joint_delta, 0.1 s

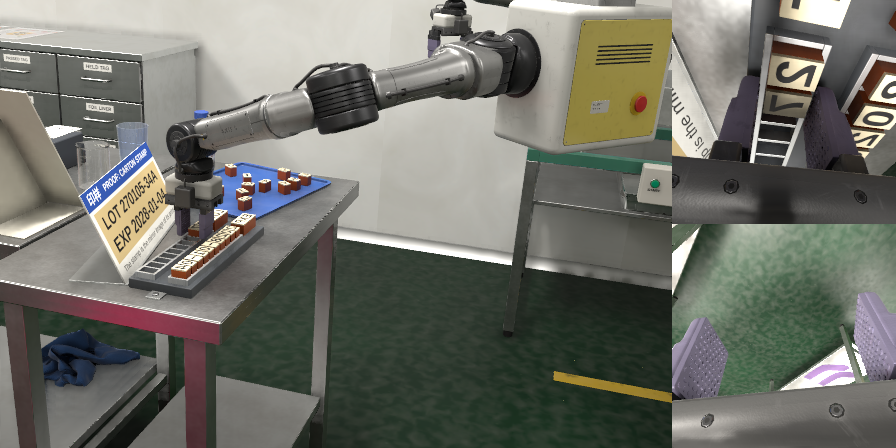R joints 101 27 -89 88 100 -96 62, 561 -108 301, 0 0 -100, 0 -100 0, 94. L joints 99 108 -119 84 90 -69 109, 221 749 46, 0 0 -100, -74 -68 0, 35. Torso joints 341. Base. Camera -1077 1242 572, 80 -50 -35, -51 -86 5

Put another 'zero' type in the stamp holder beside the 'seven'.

L495510535513493471504500 B500500500
